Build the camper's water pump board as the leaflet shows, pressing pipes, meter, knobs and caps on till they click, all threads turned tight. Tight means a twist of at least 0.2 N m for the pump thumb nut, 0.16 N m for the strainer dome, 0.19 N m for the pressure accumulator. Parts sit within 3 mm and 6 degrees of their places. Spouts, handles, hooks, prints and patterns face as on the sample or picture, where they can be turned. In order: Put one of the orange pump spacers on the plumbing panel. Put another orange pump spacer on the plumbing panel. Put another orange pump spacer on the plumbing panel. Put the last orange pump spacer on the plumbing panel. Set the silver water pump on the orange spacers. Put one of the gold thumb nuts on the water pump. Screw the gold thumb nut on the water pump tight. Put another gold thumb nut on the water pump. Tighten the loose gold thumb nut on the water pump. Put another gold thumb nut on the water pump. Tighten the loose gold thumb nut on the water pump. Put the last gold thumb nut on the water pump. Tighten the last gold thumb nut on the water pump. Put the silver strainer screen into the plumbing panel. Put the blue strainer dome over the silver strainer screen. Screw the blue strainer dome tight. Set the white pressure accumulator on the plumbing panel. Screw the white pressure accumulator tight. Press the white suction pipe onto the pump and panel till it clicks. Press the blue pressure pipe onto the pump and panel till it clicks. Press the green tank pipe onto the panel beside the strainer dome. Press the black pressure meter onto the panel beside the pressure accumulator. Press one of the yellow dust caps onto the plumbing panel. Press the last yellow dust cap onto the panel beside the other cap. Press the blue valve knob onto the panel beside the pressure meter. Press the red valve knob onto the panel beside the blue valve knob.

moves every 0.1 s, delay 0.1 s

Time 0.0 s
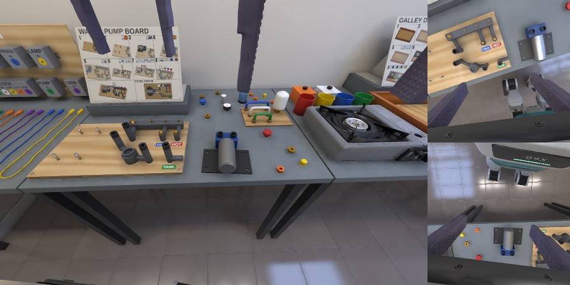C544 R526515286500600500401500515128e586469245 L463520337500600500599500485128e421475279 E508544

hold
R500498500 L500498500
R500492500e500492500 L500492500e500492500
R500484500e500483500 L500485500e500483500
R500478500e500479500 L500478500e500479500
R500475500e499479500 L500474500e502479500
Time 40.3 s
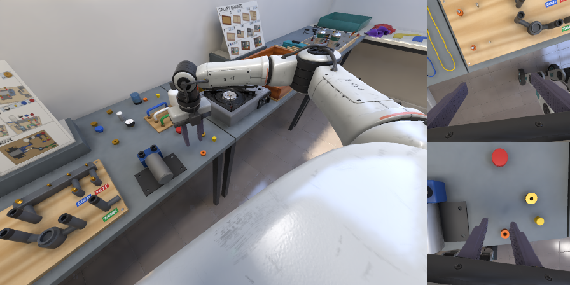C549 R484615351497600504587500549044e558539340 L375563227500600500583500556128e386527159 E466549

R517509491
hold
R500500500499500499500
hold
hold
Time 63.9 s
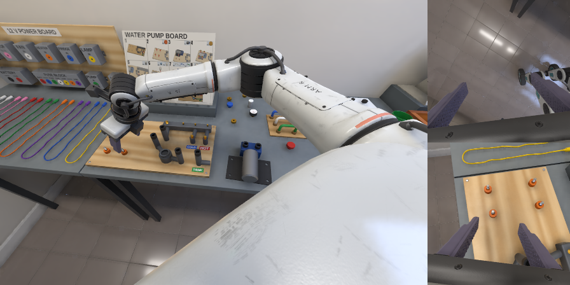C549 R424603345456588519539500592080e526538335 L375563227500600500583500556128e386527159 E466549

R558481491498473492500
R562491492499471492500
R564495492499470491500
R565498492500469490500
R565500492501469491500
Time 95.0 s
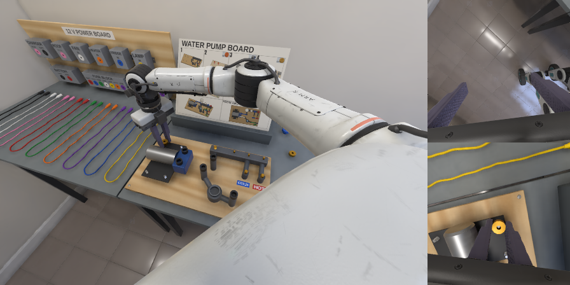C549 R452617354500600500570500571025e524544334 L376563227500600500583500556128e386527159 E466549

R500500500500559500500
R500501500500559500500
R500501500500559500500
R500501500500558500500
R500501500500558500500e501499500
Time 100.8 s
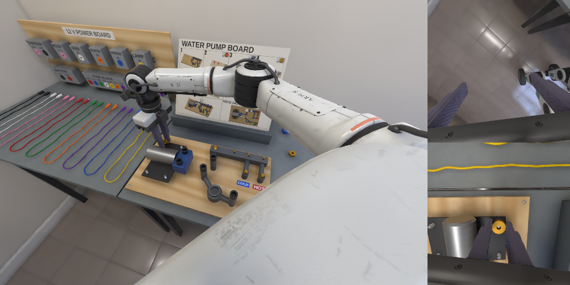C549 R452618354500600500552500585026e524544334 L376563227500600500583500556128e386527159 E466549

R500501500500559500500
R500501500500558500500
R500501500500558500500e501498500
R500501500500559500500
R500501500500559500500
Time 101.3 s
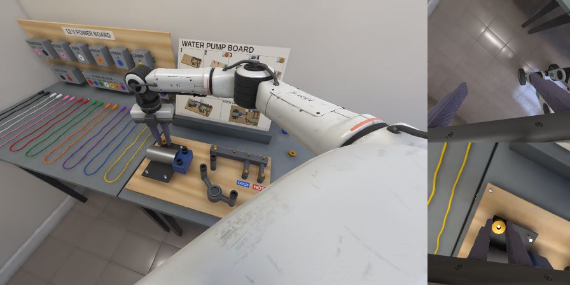C549 R452618354500600500599500490026e523544334 L376563227500600500583500556128e386527159 E466549

R500501500500558500500
R500501500500558500500
R500501500501559500500
R500501500501555500510
R500501500500533500508
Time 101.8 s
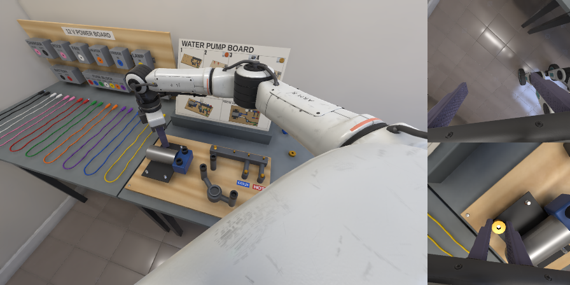C549 R452618354500600500533500406026e523545334 L376563227500600500583500556128e386527159 E466549

R500501500500511500500
hold
hold
hold
hold
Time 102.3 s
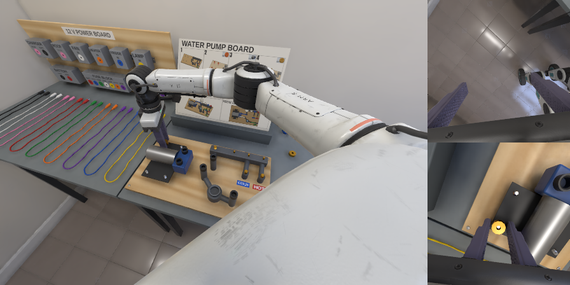C549 R452618354500600500504500400034e523545333 L376563227500600500583500556128e386527159 E466549

hold
R500499501500475500500
R500499500500450500500
R500500500500442500500
R500501500500442500500
R500500500500442500500
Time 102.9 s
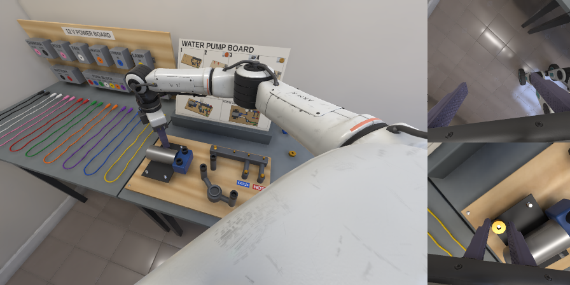C549 R452618354500600500560500420034e523545334 L376563227500600500583500556128e386527159 E466549

R500500500500441500500
R500500500500441500500
R500500500500442500500
R500500500500442500500
R500500500500442500500
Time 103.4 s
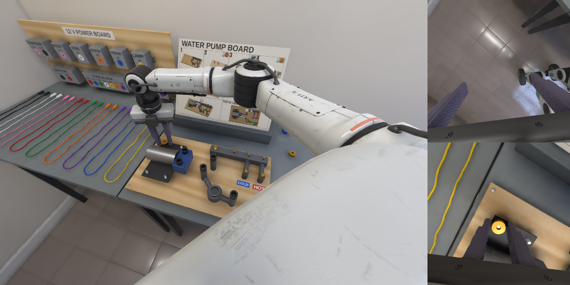C549 R452618354500600500598500519034e523544334 L376563227500600500583500556128e386527159 E466549

R500500500500442500500
R500500500500441500500
R500500500500441500500
R500500500500442500500
R500500500499442500500
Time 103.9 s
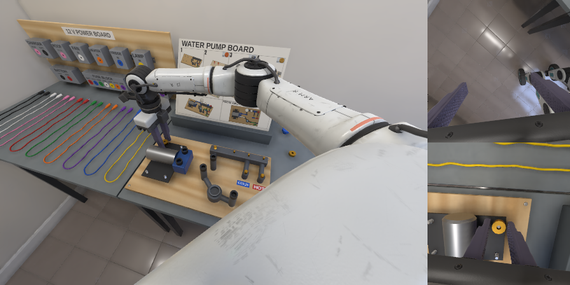C549 R452618354500600501525499597034e524543334 L376563227500600500583500556128e386527159 E466549

R500500500499441500500
R500500500500441500500
R500500500500442500500
R500500500500442500500
R500500500500442500500
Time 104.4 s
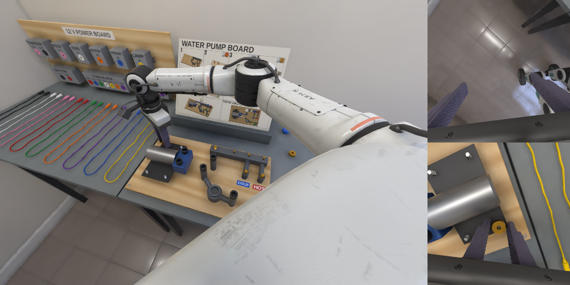C549 R452618354500600500424500565034e524543334 L376563227500600500583500556128e386527159 E466549

R500500500500441500500
R500500500500445500466
R500500500500467500500
R500500500501489500500
hold
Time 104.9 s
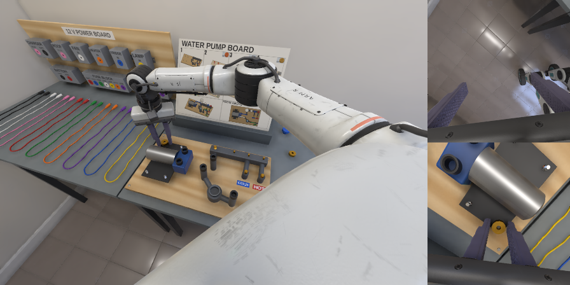C549 R452618354500600500403500474034e524543334 L376563227500600500583500556128e386527159 E466549

hold
hold
R500500500500504500500
R500500500499525500500
R500500500499547500500
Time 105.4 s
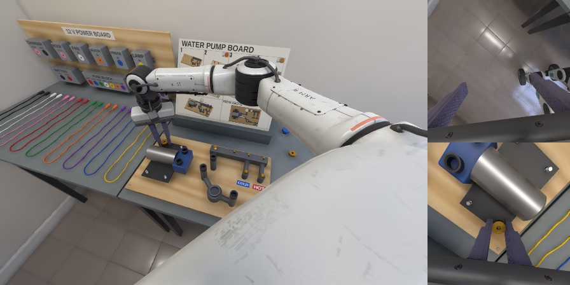C549 R452618354500600501403500475025e524543334 L376563227500600500583500556128e386527159 E466549

R500500500500557500500
R500500501500559500500
R500500500500558500500
R500500500500558500500
R500500500500559500500
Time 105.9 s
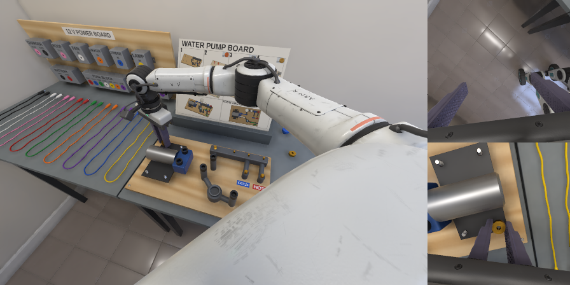C549 R452618354500600500428500570025e524543334 L376563227500600500583500556128e386527159 E466549

R500500500500559500500
R500500500500559500500
R500500500500558500500
R500500500500558500500
R500500500500559500500
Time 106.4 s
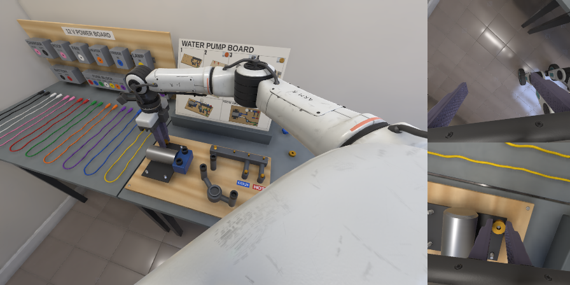C549 R452618354500600500532500595025e524544334 L376563227500600500583500556128e386527159 E466549

R500500500500559500500
R500500500500558500500
R500500500500558500500
R500500500500559500500
R500500500500559500500
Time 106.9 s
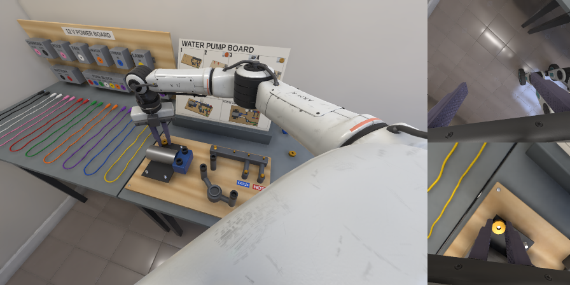C549 R452618354500600500599500512025e523545334 L376563227500600500583500556128e386527159 E466549

R500500500500559500500
R500500500500559500500e501499500
R500500500501558500500
R500500500501558500500
R500500500500555500510
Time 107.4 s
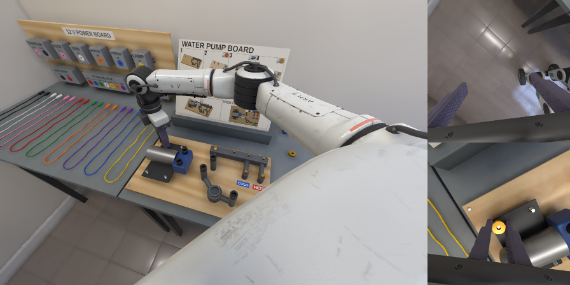C549 R452619354500600500553500415025e524545334 L376563227500600500583500556128e386527159 E466549

R500500500500534500510
R500500500500511500500
hold
hold
hold
hold
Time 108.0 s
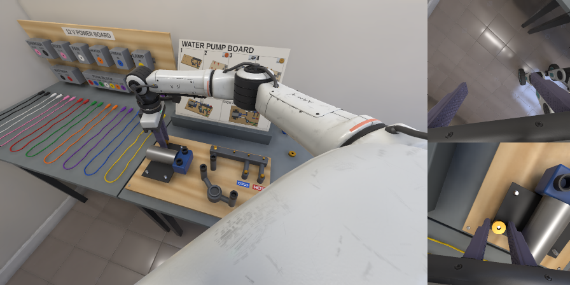C549 R452618354500600500504500400034e524546333 L376563227500600500583500556128e386527159 E466549

hold
R500500500500476500500
R500500500500451500500
R500500500500443500500
R500500500500442500500
R500500501500442500500
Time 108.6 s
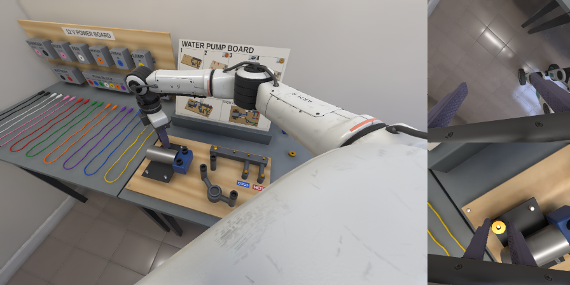C549 R452619354500600500567500426034e524545334 L376563227500600500583500556128e386527159 E466549

R500500501500443500500
R500500500500443500500
R500500500500442500500
R500500500500442500500
R500500500500443500500
